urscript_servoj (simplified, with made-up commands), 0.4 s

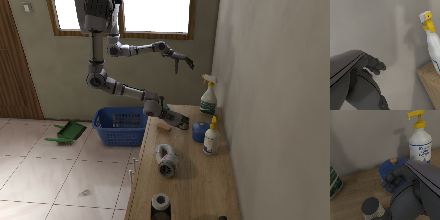R joints -13 1 85 32 -17 27, 439 -220 83, 43 61 -67, 82 -57 0, 60, tips 15 9 125, 24 85 126, 5 84 125, -11 40 66, -27 37 60. L joints -8 -2 106 19 -44 -15, 491 203 203, 31 -20 -93, -93 14 -34, 96, tips 15 12 123, 26 -105 124, 5 -106 125, -16 -106 122, -40 -102 103. Torso joints 677. Base. Camera 298 -1452 956, 3 84 -55, 100 -3 1
right: servoj([-0.2306, 0.0247, 1.4842, 0.5536, -0.2895, 0.4686])
right: rq_move(96)
right: set_thumb([0.015, 0.009, 0.125])
right: set_index([0.024, 0.085, 0.126])
right: set_middle([0.005, 0.084, 0.125])
right: set_ring([-0.011, 0.040, 0.066])
right: set_little([-0.027, 0.037, 0.060])
left: servoj([-0.1351, -0.0382, 1.8483, 0.3292, -0.7634, -0.2677])
left: rq_move(0)
left: set_thumb([0.015, 0.012, 0.123])
left: set_index([0.026, -0.105, 0.124])
left: set_middle([0.005, -0.106, 0.125])
left: set_ring([-0.016, -0.106, 0.122])
left: set_little([-0.040, -0.102, 0.103])
set_torso([0.677])
set_base([0.000, 0.000, 0.0000])

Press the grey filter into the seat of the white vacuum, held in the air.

right: servoj([-0.1156, -0.0197, 1.2684, 0.7215, -0.2025, 0.2502])
right: rq_move(94)
right: set_thumb([0.015, 0.008, 0.125])
right: set_index([0.024, 0.084, 0.126])
right: set_ring([-0.011, 0.041, 0.066])
right: set_little([-0.027, 0.037, 0.059])
set_base([0.000, 0.000, -0.0002])
